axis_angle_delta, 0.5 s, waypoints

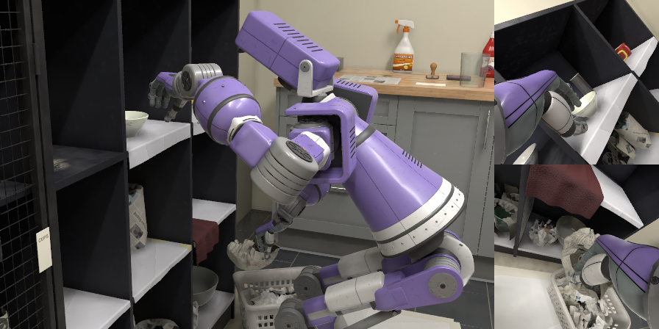R 342 -230 435, -7 2 -100, 92 -39 -7, 0, tips 17 48 124, 23 55 127, 4 42 123, -12 47 122. L 467 236 996, 52 -31 -80, -57 57 -59, 30, tips 15 -24 125, 21 -69 126, 4 -69 125, -13 -69 122. Camera -152 1439 1245, 31 -91 -27, -94 -33 2

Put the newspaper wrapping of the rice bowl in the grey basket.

right position: -1.3 -11.0 -7.1; rotation: 0.14 0.60 -0.78 16.5; thumb: 0.3 3.0 -1.7; index: -0.5 -2.7 -1.2; middle: 0.2 -0.4 -0.3; ring: 0.0 0.1 0.0
left position: 0.0 0.0 0.0; gripper: 3.0; thumb: 0.0 -0.1 0.0; index: 0.0 0.0 0.0; middle: 0.0 0.0 0.1; ring: 0.0 0.1 0.0
